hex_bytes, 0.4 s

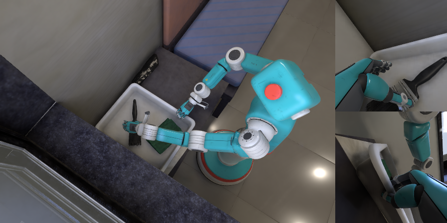R 84 990 349, -44 87 -23, -47 -44 -77, 0, tips 10 24 82, 14 34 82, 2 34 83, -7 34 79, -19 35 72. L -145 962 311, -7 87 48, 100 8 -1, 63, tips 10 7 82, 14 -68 83, 3 -68 83, -8 -69 80, -19 -68 68. Camera 1031, 2 93 35, 100 -2 0

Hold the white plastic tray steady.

800800800800800800FFF80880180D8008008008008008008008008008087FB7F19A976E54D8008008000008008008008008008008008008008008008007FE801807
